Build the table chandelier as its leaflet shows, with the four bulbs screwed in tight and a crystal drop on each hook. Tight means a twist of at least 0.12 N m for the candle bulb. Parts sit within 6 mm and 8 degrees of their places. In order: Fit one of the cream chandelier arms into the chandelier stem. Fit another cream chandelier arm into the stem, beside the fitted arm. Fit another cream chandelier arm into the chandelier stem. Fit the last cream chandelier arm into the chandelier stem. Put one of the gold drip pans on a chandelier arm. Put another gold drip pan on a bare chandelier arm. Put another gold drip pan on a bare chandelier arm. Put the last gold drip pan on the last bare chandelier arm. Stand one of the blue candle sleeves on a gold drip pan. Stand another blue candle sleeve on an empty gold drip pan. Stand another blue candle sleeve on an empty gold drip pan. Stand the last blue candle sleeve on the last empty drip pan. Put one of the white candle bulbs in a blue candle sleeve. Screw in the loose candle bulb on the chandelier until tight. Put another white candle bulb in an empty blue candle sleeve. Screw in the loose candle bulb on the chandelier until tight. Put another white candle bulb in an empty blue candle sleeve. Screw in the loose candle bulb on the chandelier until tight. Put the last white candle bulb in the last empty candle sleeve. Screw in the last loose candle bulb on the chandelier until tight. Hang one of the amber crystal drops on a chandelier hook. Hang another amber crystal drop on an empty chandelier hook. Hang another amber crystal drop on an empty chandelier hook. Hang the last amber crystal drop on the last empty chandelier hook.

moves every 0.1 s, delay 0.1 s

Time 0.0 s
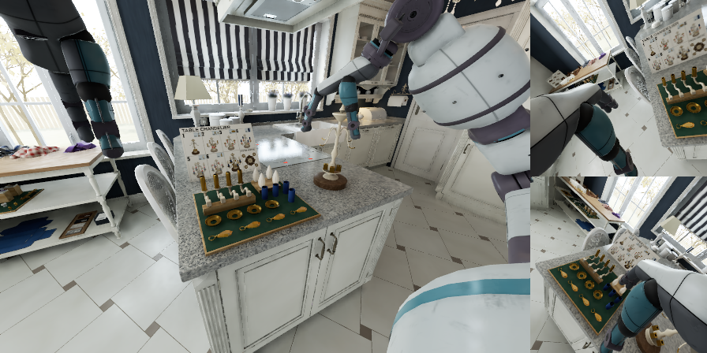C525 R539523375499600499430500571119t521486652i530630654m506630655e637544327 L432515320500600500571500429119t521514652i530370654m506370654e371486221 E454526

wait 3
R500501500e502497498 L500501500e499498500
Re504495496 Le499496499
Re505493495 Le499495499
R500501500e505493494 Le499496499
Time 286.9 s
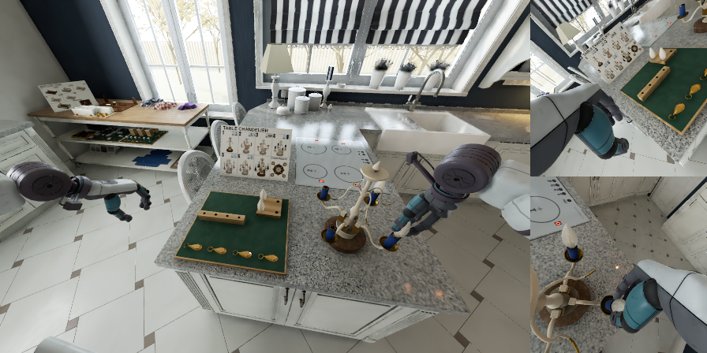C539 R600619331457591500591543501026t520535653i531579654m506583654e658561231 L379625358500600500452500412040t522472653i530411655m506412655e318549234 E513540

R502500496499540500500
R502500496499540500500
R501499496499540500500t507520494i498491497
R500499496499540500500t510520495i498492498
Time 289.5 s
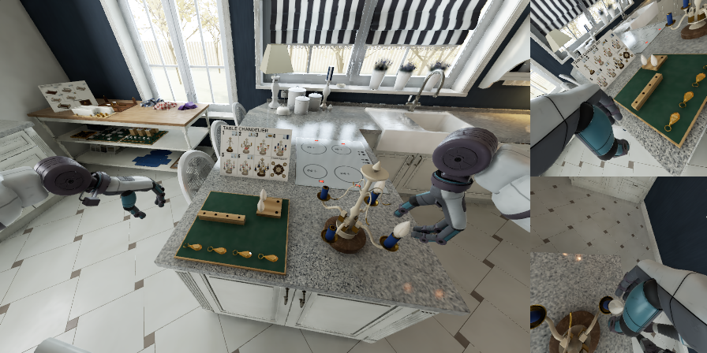C539 R601608330470591530565542437046t521525653i530591654m506592654e656565237 L397624362500600500440500420045t521475653i530409655m506409655e319548252 E513540

R515493506498485499500e504482496 L568498520500519499500
R521496508499478498500e505477493 L569498520500518500500
R526498510499470496500e505481490 L569499520499514500500
R528498511499464496500 L569498521500509499500
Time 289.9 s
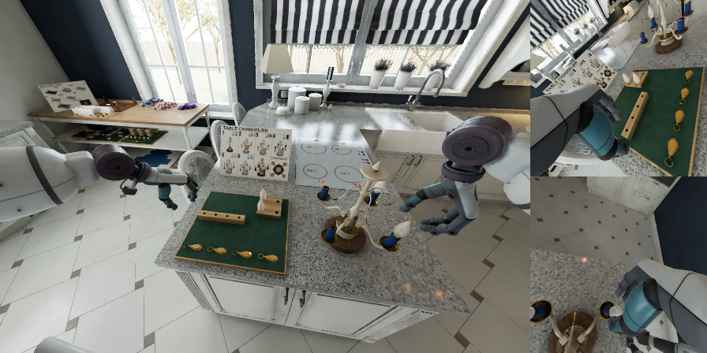C539 R608606332466592520579540453046t521525653i530591654m506592654e658558235 L424624369499600500422499438045t521475653i530409655m506409655e326547279 E513540

R529498511500459495500 L569498521
R527500510501458495500 L568501519
R525500509503457494500 L568504519500500500500e537496562
R523499509504457494500 L567507520e541496560
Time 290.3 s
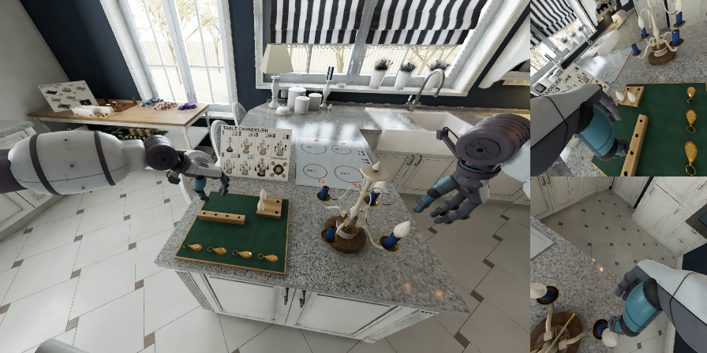C539 R620605336467594498594533510046t521525653i530591654m506592654e659556229 L456624378500600499418499442045t521475653i530409655m506409655e340545305 E513540

R522500508505457494500 L565515520e543501556
R522500508506457494500 L561523519e544508550
R521500507506457495500 L552531516e542513542
R520499507506458495500 L542534514e536515533
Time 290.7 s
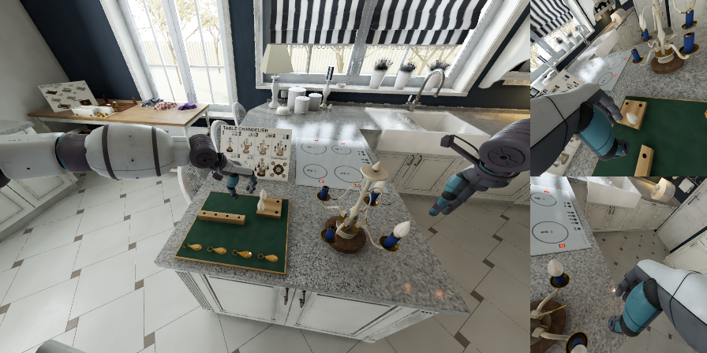C539 R628606339478597487577525559046t521525653i530591654m506592654e660553219 L479630384500600498418499443045t521475653i530409655m506409655e359547326 E513540

R520499506507458496500 L529534510e527516523
R520500506507457496500 L518529506e518515514
R521498506507458497500 L507516503e507509505
R521499506506459498500 L501506501
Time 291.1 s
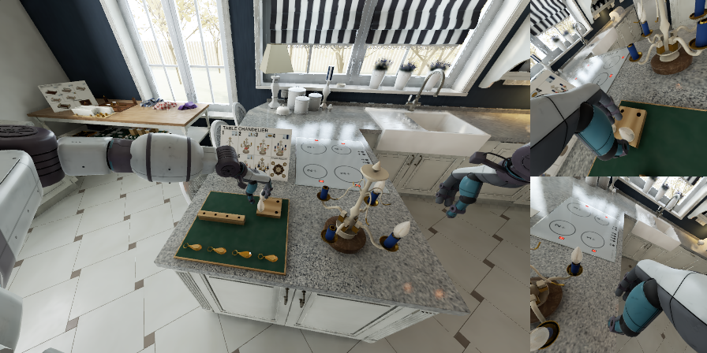C539 R638605342495599486525514596046t521525653i530591654m506592654e660552211 L490643388500600499418499443045t521475653i530409655m506409655e368552333 E513540

R521501506505460499500
R522501506505461500500
R523501507505463501500
R524501507504463502500
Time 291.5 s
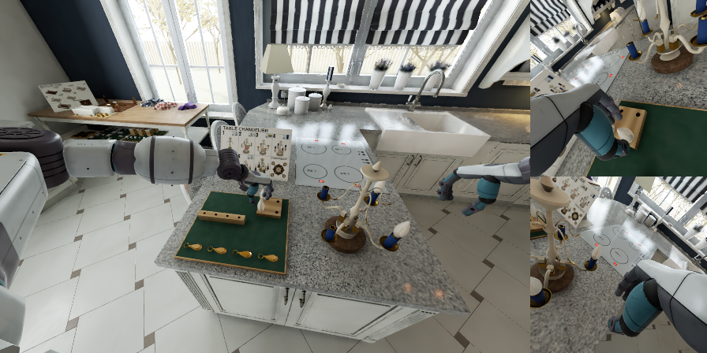C539 R647605344502600492477509597046t521525653i530591654m506592654e661552211 L490643388500600499418500442045t521475653i530409655m506409655e368553333 E513540

R525500507503463502500
R526500508503465502500
R525500508503469503500
R523501507501475503500
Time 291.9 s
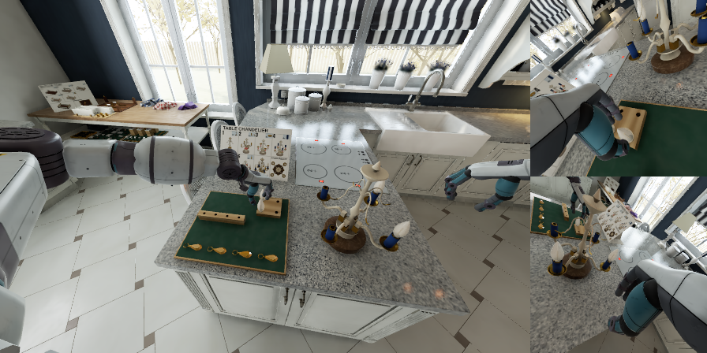C539 R657605347502600499433502575046t521525653i530591654m506592654e660557221 L490643388500600499418500442045t521475653i530409655m506409655e367553333 E513540

R518501506500482502500
hold
R502500501
hold
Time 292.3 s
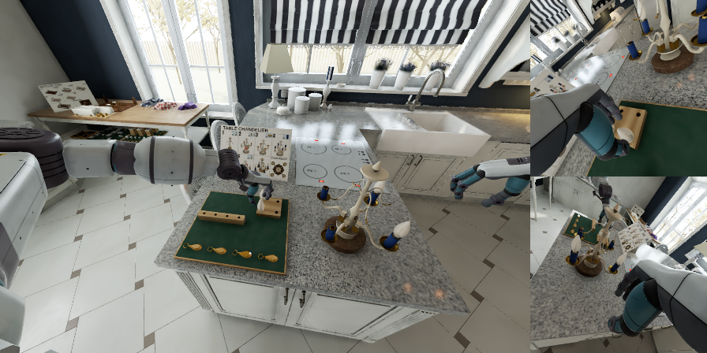C539 R663605348499600500419499559046t521525653i530591654m506592654e658559229 L490643388500600499418500442045t521475653i530409655m506409655e367553332 E513540

hold
L502509502
L505518504
L504523504500500500500
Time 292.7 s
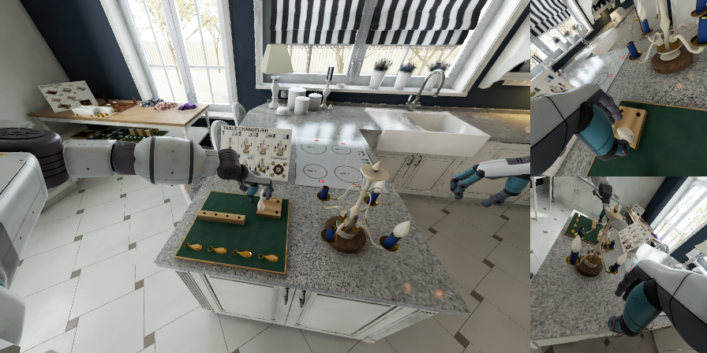C539 R663605349500600500419500559046t521525653i530591654m506592654e659559229 L491645389500600499418500442045t521475653i530409655m506409655e369554334 E513540

L502521502
L500521500
L500520499e504508502
L499513500
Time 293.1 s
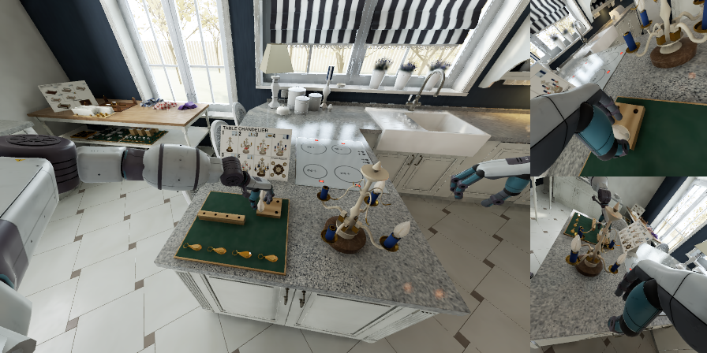C539 R663605349500600500419500559046t521525653i530591654m506592654e659559229 L491654389500600499418500442045t521475653i530409655m506409655e371559334 E513540

hold
hold
R500500500500499500500 L500500499
L500500499
